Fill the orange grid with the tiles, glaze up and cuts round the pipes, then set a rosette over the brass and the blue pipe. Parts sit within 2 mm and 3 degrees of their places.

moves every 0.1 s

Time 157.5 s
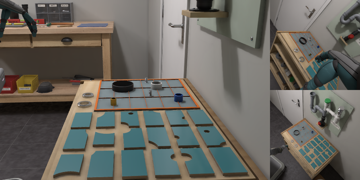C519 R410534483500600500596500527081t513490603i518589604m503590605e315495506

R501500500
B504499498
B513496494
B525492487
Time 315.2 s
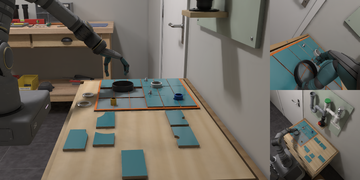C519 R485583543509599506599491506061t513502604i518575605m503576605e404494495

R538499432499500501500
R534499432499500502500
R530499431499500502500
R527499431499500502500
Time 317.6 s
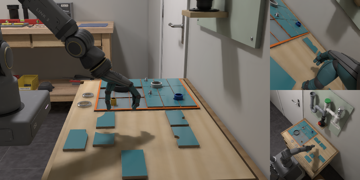C519 R493583451501600500600499508060t513503604i518575605m503576605e407485447

B499501500
B493507500
B482517500
B473527500
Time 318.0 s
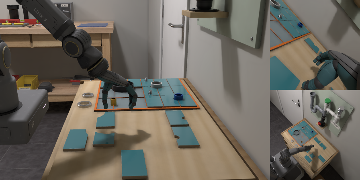C519 R489583455501600500600499508060t513503604i518575605m503576605e404485450

B469530501
B474525501
B486514500
hold
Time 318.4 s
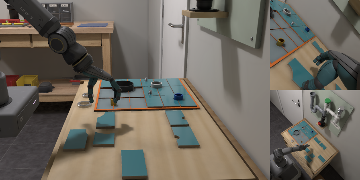C519 R478582464502600500600498508060t513503604i518575605m503576605e393485459

hold
hold
hold
hold
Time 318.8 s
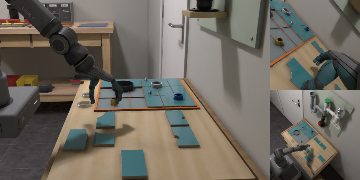C519 R479583463501600500600499508060t513503604i518575605m503576605e394485459

hold
R501509500
R500519500
R500528501
R500529501
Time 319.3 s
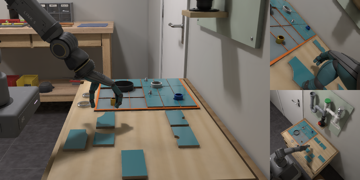C519 R479587463501600500600499508060t513503604i518575605m503576605e397486457

R500521500
R500511500
hold
hold
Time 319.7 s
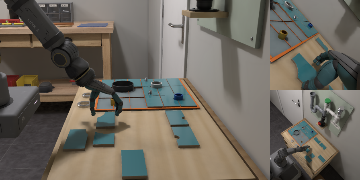C519 R479593463501600500600499508060t513503604i518575605m503576605e401487456

hold
R501507499500501501500
R501513498
R502516498
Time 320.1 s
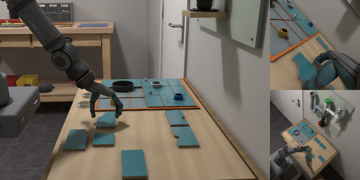C519 R479595463501600500600499507060t513503604i518575605m503576605e403488455

R501514499t500504500i500497500m500497500
R501509499t500506500i500495500m500495500
R501505500t500506500i500495500m500495500
Rt500501500i500499500m500495500
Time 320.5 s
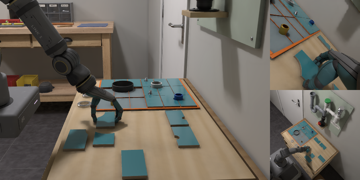C519 R480598463501600500600499507053t513506604i518572605m503572605e406489454

R500501500t500504500i500498500m500499500
R500501500t500511500i500494500m500498500
Rt501518499i500490500m500496500
Rt501518498i500489499m500495499
Rt501518498m500494499
R500497500i499489499
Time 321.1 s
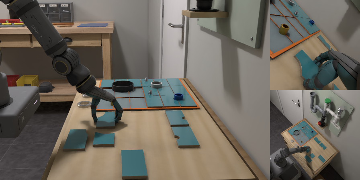C519 R480598463501600500600499507051t513508604i518571605m503572605e406489454

R500490500
R503478506500500499500
R506465515
R510464525501500498500
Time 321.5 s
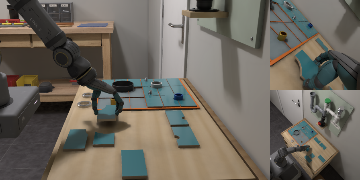C519 R481591466501600500600499507051t513508604i517571605m503572605e402487457

R511473530501500498500
R511485531501500498500
R511492530501500498500
R511494530501500498500
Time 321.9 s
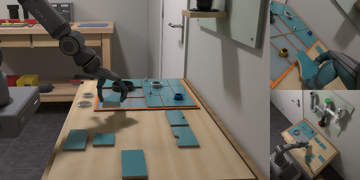C519 R484585476503600501600496507051t513508604i517571605m503572605e400485466

R511496529501501498500
R511498530501500498500
R511499529501500498500
R512499530500500497500
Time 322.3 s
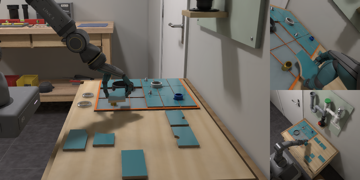C519 R488585485506600502600494506051t513508604i517571605m503572605e402486473

R514500538500500497500
R517499547501500496500
R519499555501500496500
R521499559501500496500
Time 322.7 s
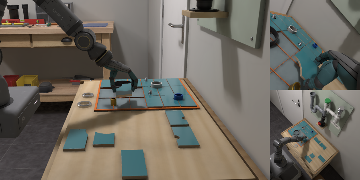C519 R493585501509600503599491506051t513508604i517571605m503572605e405488485

R522500561501500496500
R521502561501500495500
R520504556502501495500
R517505550502500496500
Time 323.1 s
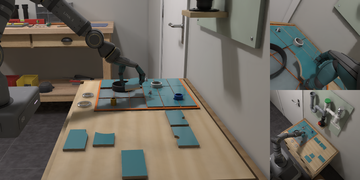C519 R500586520514599504599486505051t513508604i517571605m503572605e406495502

R513505539501500497500
R510504528501500497500
R505503516
hold
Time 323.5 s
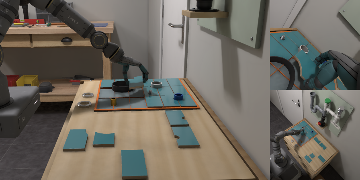C519 R503587530517598505598483505051t513508604i517571605m503572605e406501511

R501500501
hold
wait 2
Rt500517498i500489499
R500499498
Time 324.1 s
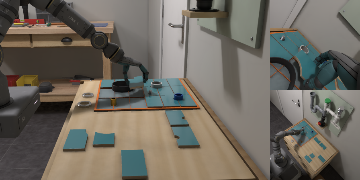C519 R503587530517598506598483505051t513508604i517571605m503572605e406501511

hold
hold
hold
R500503500
R500507500
